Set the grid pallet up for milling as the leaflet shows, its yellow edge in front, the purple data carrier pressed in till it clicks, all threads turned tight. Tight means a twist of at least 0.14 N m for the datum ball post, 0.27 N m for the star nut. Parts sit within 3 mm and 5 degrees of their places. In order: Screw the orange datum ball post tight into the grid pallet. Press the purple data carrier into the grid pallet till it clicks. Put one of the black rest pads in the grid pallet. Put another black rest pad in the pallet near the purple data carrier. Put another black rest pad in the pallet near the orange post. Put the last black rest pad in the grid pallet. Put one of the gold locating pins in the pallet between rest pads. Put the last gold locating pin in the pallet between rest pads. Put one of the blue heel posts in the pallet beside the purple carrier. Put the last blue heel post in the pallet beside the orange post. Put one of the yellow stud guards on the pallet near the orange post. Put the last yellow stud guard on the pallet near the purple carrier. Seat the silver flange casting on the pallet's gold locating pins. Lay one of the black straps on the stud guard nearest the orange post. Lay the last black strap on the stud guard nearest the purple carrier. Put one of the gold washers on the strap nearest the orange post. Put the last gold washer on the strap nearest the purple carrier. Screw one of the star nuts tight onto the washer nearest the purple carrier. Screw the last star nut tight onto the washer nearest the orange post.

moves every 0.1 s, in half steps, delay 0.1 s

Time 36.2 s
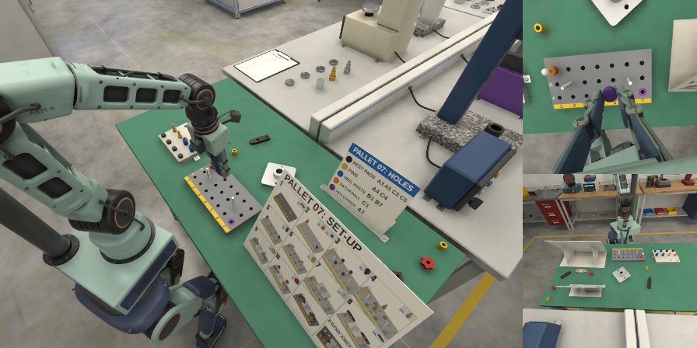C550 R470657379506600508572501431023e408549320

R515566423491516505500
R513578436493514506500
R509584452493514506500
R505570474495510504500
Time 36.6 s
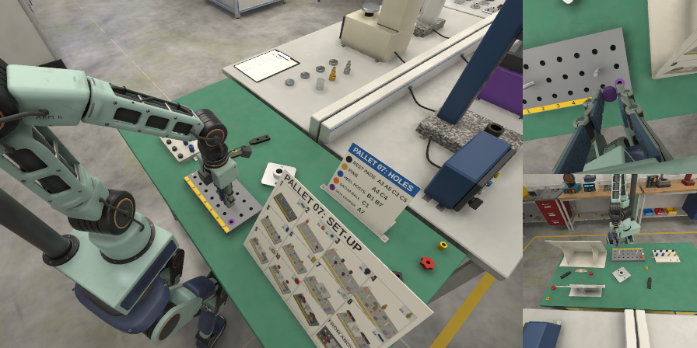C550 R472673363501600503564502423023e412548334

R505554488496506501500
R503534495
R501520498
hold
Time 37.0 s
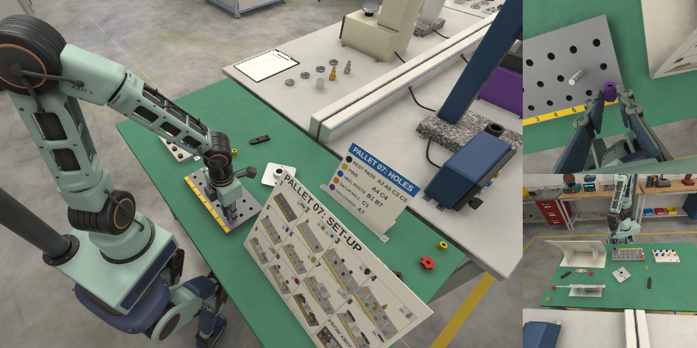C550 R473683361499600500561500421023e415549351

hold
hold
hold
R501502502
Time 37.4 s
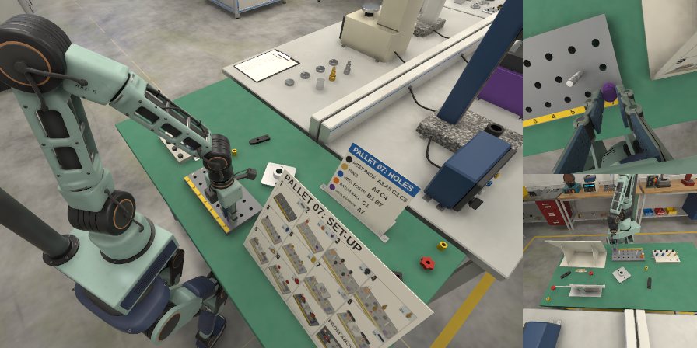C550 R473684360500600500561500421023e415549351

R501506502
R501510502
R501512502
R501512502
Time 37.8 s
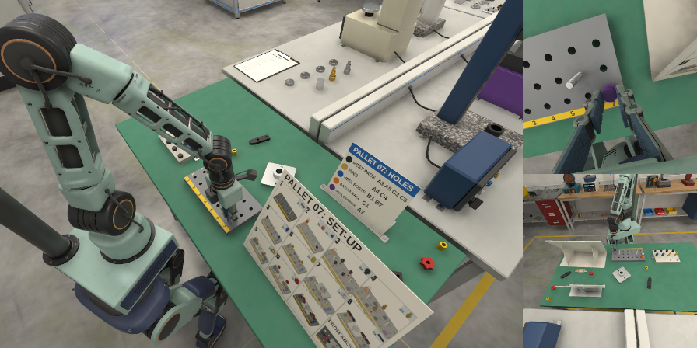C550 R473686361500600500561500421023e416550354

R500512500
R500512500
R501514502
R501516502
